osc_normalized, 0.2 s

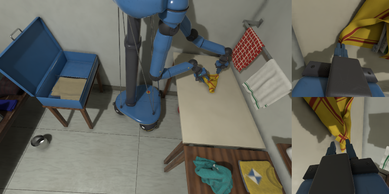R 524 -103 337, 76 -7 -65, 65 -6 76, 34. L 682 38 315, 17 0 -98, -98 1 -17, 2. Base. Camera -56 -966 1215, 6 58 -81, 99 3 10

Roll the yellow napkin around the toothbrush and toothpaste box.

[-0.020, 0.008, -0.053, -0.019, -0.183, 0.001, 0.28, 0.000, 0.000, 0.000, 0.000, 0.000, 0.000, 1.00, 0.000, 0.000, 0.000]
